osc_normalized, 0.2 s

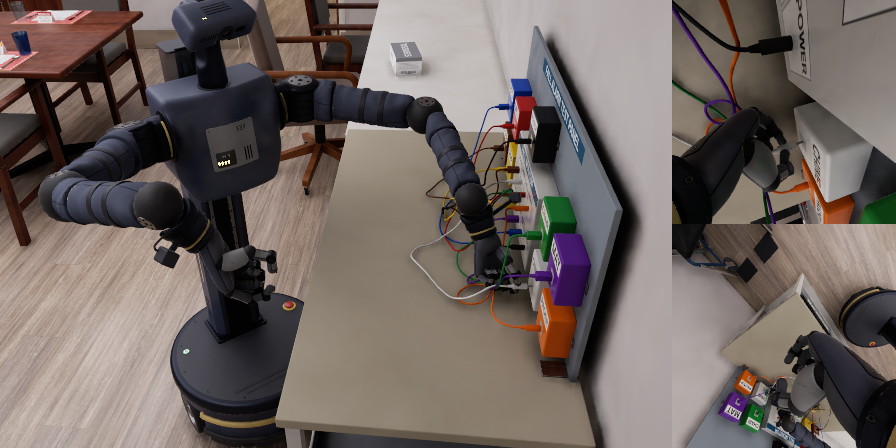R 705 -178 306, 45 86 -23, -9 -21 -97, 14, tips 17 27 106, 17 67 108, 6 44 75, -10 40 66, -21 39 59. L 757 358 52, 95 -14 -28, 25 -18 95, 1, tips 17 -34 106, 18 -56 109, 6 -45 63, -10 -43 56, -22 -42 51. Base. Camera 1413 -487 941, -71 42 -57, 54 84 -4

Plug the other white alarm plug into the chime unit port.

[0.000, 0.000, 0.000, 0.000, 0.000, 0.000, 0.71, 0.000, 0.000, 0.000, 0.000, 0.000, 0.000, 0.000, 0.000, 0.000, 0.000, 0.000, 0.000, 0.000, 0.000, 0.000, 0.001, 0.007, 0.004, 0.000, 0.000, 0.000, 1.00, 0.000, 0.000, 0.000, 0.000, 0.000, 0.000, 0.000, 0.000, 0.000, 0.000, 0.000, 0.000, 0.000, 0.000, 0.000, 0.000, 0.000, 0.000]
